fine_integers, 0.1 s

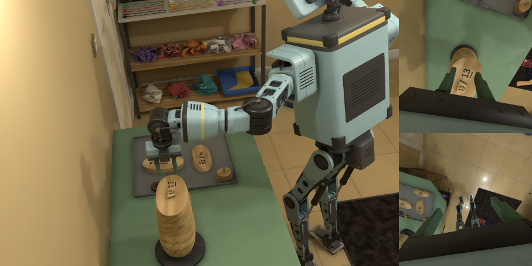R 513 -103 551, 0 0 -100, 0 -100 0, 110. L 35 802 342, 0 0 -100, -49 -87 0, 42. Base. Camera -1004 1352 1395, 66 -44 -61, -60 -79 -8
51300,-10285,55091,-31400,-43,-40,11000,3461,80168,34247,-30354,7968,7,4230,0,0,0

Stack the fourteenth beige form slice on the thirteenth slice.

51306,-10249,55118,-31400,-44,-43,11000,8034,77932,33473,-30903,5684,-14,4230,3,2,1
